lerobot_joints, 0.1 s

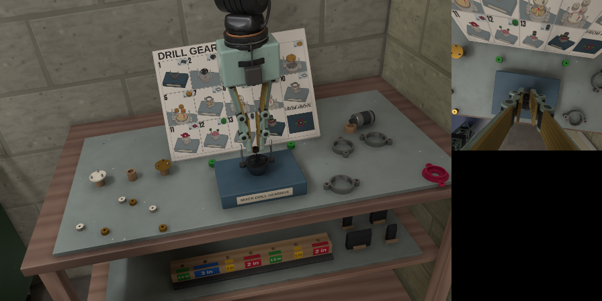R joints 40 46 106 0 29 -40, 608 -491 124, 0 0 -100, 0 -100 0, 15. Torso joints 164. Camera -162 -364 637, 82 -6 -56, -15 -98 -11
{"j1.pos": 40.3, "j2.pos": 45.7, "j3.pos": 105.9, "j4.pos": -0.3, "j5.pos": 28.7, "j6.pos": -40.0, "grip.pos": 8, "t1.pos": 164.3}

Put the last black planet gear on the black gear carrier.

{"j1.pos": 40.3, "j2.pos": 45.9, "j3.pos": 106.0, "j4.pos": -0.3, "j5.pos": 28.5, "j6.pos": -40.1, "grip.pos": 5, "t1.pos": 164.3}
